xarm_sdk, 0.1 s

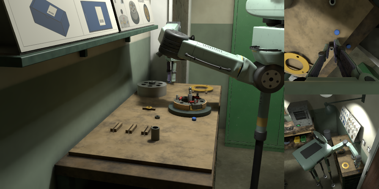R 398 -477 904, 0 0 -100, 0 -100 0, 13. Camera 994 932 1244, -28 -92 -27, -95 30 -1
arm.set_servo_cartesian([398.1, -477.3, 904.4, 179.9, 0.0, 0.0])
arm.set_gripper_position(89)

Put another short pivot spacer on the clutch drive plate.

arm.set_servo_cartesian([408.3, -447.3, 923.7, 179.9, 0.1, -1.2])
arm.set_gripper_position(50)
